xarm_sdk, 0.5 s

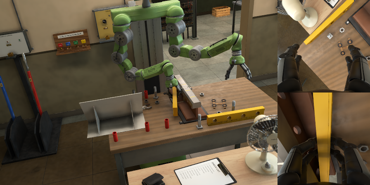R 270 114 91, 6 18 -98, -26 -95 -19, 20, tips 18 -17 146, 18 19 147, -18 19 146, -18 -17 146. L 482 500 269, 25 0 -97, -68 -71 -18, 126, tips 18 74 147, 18 -74 147, -18 -74 147, -18 74 147. Base. Camera 1934 -335 1099, -87 9 -48, 17 98 -12
right.set_servo_cartesian([269.7, 114.3, 90.5, -169.0, -0.6, -15.7])
right.set_gripper_position(133)
right.move_thumb(18.5, -16.6, 146.3)
right.move_index(18.4, 19.2, 146.6)
right.move_middle(-18.4, 19.0, 146.4)
right.move_ring(-18.4, -16.9, 145.9)
left.set_servo_cartesian([482.0, 499.7, 269.4, -169.5, -10.3, -45.7])
left.set_gripper_position(850)
left.move_thumb(18.4, 74.0, 146.6)
left.move_index(18.4, -74.1, 146.5)
left.move_middle(-18.4, -74.1, 146.5)
left.move_ring(-18.4, 74.1, 146.5)
base.move(0.0, 0.0, 0.0)

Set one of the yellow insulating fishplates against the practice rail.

right.set_servo_cartesian([270.1, 114.5, 91.1, -168.9, -1.0, -17.4])
right.set_gripper_position(32)
right.move_thumb(18.4, 5.8, 135.4)
right.move_index(18.4, -12.4, 130.1)
right.move_middle(-18.4, -12.1, 129.9)
right.move_ring(-18.4, 13.0, 129.5)
left.set_servo_cartesian([481.5, 499.7, 269.7, -169.4, -10.3, -45.8])
base.move(0.1, 0.0, 0.0)
